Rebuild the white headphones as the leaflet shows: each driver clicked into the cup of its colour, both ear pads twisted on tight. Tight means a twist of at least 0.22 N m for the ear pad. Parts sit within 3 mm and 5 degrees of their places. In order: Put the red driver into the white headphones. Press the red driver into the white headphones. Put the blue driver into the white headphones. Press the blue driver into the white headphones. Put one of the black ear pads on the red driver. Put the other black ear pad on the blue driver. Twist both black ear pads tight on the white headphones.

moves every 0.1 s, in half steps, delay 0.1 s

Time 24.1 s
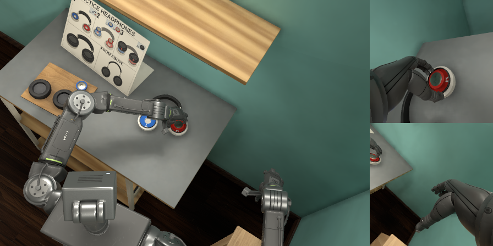C565 R599790322500600500541500591081t513490603i518589604m503590605r489590602l476588586e578762228 L530858406500600500409500457055t514495605i520427606m505427605r492465550l482466545e440788385

L475516487r500501503l500500503
L486522493
L494524496r500501503l500500501
L496524498r500500502l501501501
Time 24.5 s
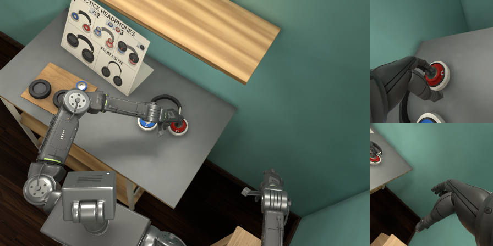C565 R599790322500600500541500591081t513490603i518589604m503590605r489590602l476588586e578762228 L527860404501600500409501457053t513494605i520428605m505428605r492467554l482466549e436788386

L496526498
L496528500
Lm501501501
hold
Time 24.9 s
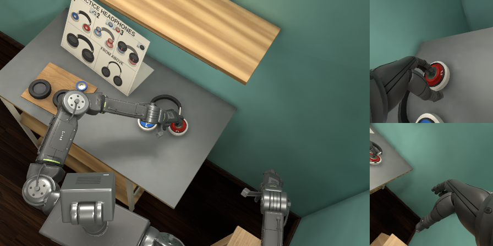C565 R598790321500600500541500591081t513490603i518589604m503590605r489590602l476588586e578762228 L527861404503600501409503458053t513494605i520428605m505428604r492466555l482467550e436789386

Lm501500502
hold
hold
L494514498t500502500i499497500m501497502
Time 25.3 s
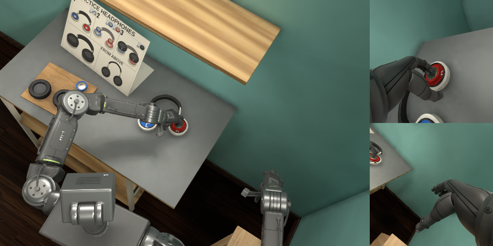C565 R598790321500600500541500591081t513490603i518589604m503590605r489590602l476588586e578762228 L527861404503600501410504458052t513494605i520429605m505428604r492466555l482467550e435790386

L494500498i499496500
L494476500m501497502
L490450501498498506500t500502500i500496500m500495502e494464500
L473434508498494504500t500505500i500496500m500493500e478452501
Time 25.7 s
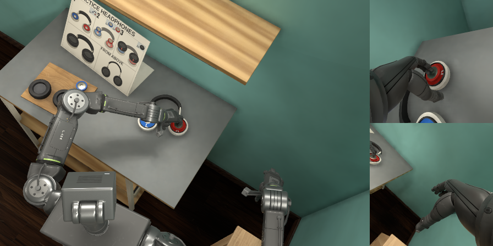C565 R599790322500600500541500591081t513490603i518589604m503590605r489590602l476588586e578762228 L527859404501600500410501457057t513495605i519425605m506425606r492466555l482467550e435789386

L449438517498488502500m499496499
L420458529498480500500i500499500m500499499
L399480542500472500500
L385494551500468500500e410488499
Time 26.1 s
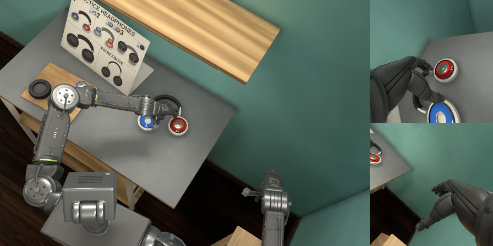C565 R599790322500600500541500591081t513490603i518589604m503590605r489590602l476588586e578762228 L517850407500600500413500450066t513500605i519422605m506421606r492466555l482467550e428781387

L379500553500466502500
L377498553500466502500
L377498551500468502500
L377500553500468500500e411500481
